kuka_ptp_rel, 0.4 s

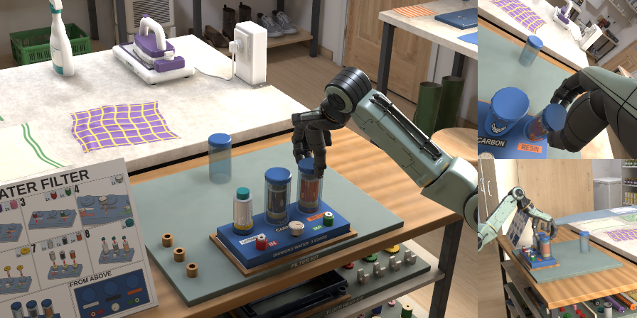R joints -31 0 125 -26 -96 37, 497 160 170, 1 0 -100, 96 -27 1, 48, tips 11 22 148, 32 87 150, 9 91 150, -13 51 68. Torso joints 789. Base. Camera -564 955 927, 75 -44 -49, -50 -87 0

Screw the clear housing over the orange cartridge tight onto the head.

PTP_REL {A1 2.05, A2 -1.15, A3 0.98, A4 4.77, A5 3.42, A6 -6.86}
GRIP(33.2)
SET_thumb({thumb_x 2.8, thumb_y 0.5, thumb_z 0.4})
SET_middle({middle_x -0.4, middle_y -1.5, middle_z -0.5})
